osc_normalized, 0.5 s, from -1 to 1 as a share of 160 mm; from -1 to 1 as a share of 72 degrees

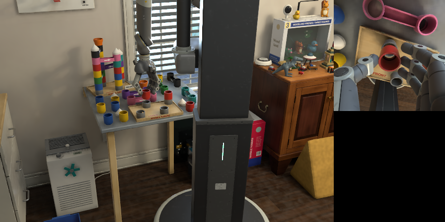R 404 328 831, 0 0 -100, 56 -83 0, 43, tips 0 -34 176, 30 31 178, 0 33 179, -30 31 178. Base. Camera -1356 247 1526, 91 -2 -42, -2 -100 -1

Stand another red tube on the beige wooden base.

[-0.008, 0.001, -0.116, 0.000, 0.000, 0.000, 0.65, 0.000, 0.019, -0.008, 0.000, -0.012, 0.000, 0.000, -0.018, -0.002, 0.000, -0.012, 0.000, 0.000, 0.000, 0.000]
